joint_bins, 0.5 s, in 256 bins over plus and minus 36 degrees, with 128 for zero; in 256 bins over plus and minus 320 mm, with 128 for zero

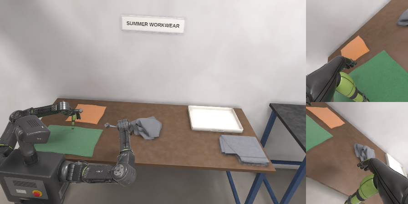R joints 40 122 -19 118 113 -64 16, 337 -422 190, 0 0 -100, 100 0 0, 96, tips 15 -12 123, 21 106 124, 4 106 125, -13 107 122, -28 104 102. L joints 104 12 -78 90 68 -97 75, 507 -30 157, 0 0 -100, -100 0 0, 96, tips 15 12 123, 21 -106 124, 4 -106 125, -13 -107 122, -28 -104 102. Torso joints 235. Base. Camera -750 -650 1154, 85 5 -52, 9 -100 5

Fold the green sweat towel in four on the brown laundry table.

128 128 128 128 128 128 128 255 128 128 128 128 128 128 128 128 128 128 128 128 128 128 128 121 141 134 130 132 150 83 255 128 127 128 128 129 128 128 129 128 128 130 128 128 129 129 128 128 128 128
